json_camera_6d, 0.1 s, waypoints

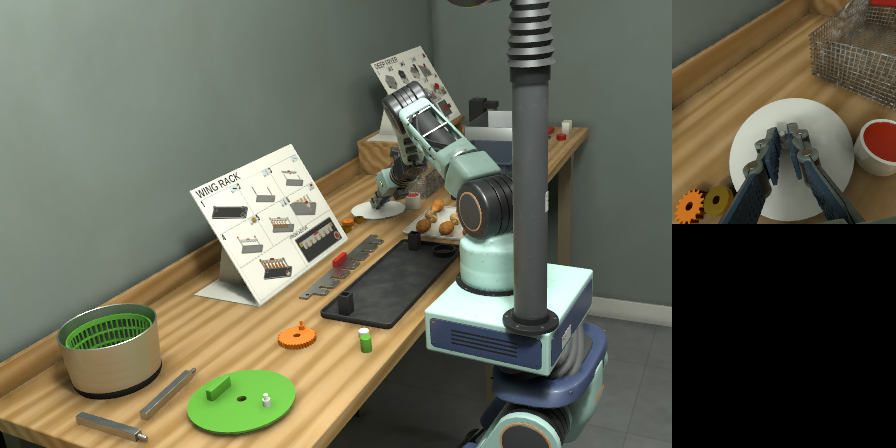R 127 -67 2146, -27 36 89, 90 -23 37, 13. Base. Camera 714, -9 -94 -34
{"arm": {"position": [0.127, -0.067, 2.146], "rotation": [-0.335, -0.904, 0.266, 0.902, -0.225, 0.369], "gripper": 0.013}, "base": [0.000, 0.000, 0.000]}

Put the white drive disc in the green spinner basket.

{"arm": {"position": [0.115, -0.085, 2.139], "rotation": [-0.341, -0.903, 0.261, 0.900, -0.233, 0.368], "gripper": 0.000}, "base": [-0.001, 0.000, 0.000]}
